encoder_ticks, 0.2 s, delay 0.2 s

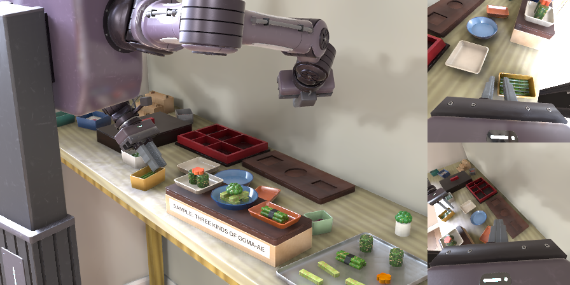R joints 68 123 -82 131 -30 29 -114, 375 -347 265, 53 55 -64, 72 -70 0, 0. L joints 70 56 -122 121 -13 -4 -129, 300 35 39, 3 -70 -71, -99 -10 6, 19. Torso joints 822. Base. Camera -832 -1171 733, 70 62 -36, 66 -75 -3
2823,3448,1116,3538,1708,2374,747,0,2846,2691,661,3425,1897,2000,575,19,822,0,0,2048

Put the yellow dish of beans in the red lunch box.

2823,3448,1116,3538,1708,2374,747,0,2846,2690,662,3423,1895,2005,575,0,822,0,0,2048
